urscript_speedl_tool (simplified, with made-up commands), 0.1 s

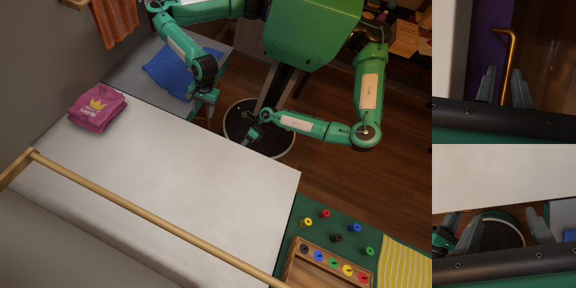R 11 723 557, 0 99 -12, -91 5 40, 60. L 209 945 525, -48 79 -38, 35 57 74, 22. Base. Camera 1664, 8 87 49, 100 -9 0

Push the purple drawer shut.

right: speedl(in_tool([0.000, 0.000, 0.000, 0.00, 0.00, 0.00]), a=5)
right: rq_move(115)
left: speedl(in_tool([-0.002, 0.008, -0.086, 0.00, 0.00, 0.00]), a=5)
left: rq_move(204)
set_base([-0.003, 0.000, 0.00])
